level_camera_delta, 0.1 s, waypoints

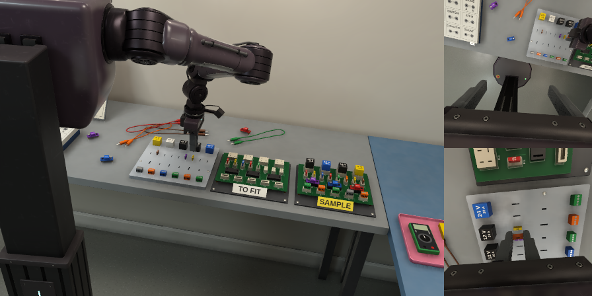R -53 767 1254, 0 100 0, -18 0 -98, 18. L -309 410 1141, 0 100 0, 100 0 -5, 110. Base. Camera 824, 3 52 85, 100 -6 0

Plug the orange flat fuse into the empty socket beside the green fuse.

R553499488500500501482 L500500500500500500500 B500501500
